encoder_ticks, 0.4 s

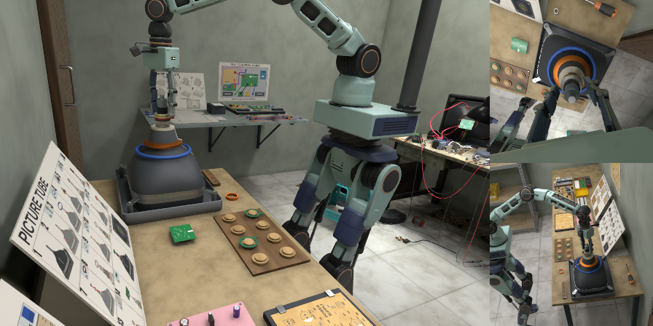R joints 2 54 -31 62 26 71 -63, 636 -189 293, 0 0 -100, 54 -84 0, 61. Torso joints 425. Base. Camera 857 801 480, -44 -83 -34, -89 45 6
2069,2660,1694,2755,2346,2851,1326,61,425,0,0,2048

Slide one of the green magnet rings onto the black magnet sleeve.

2070,2646,1692,2745,2339,2873,1331,60,425,0,0,2048
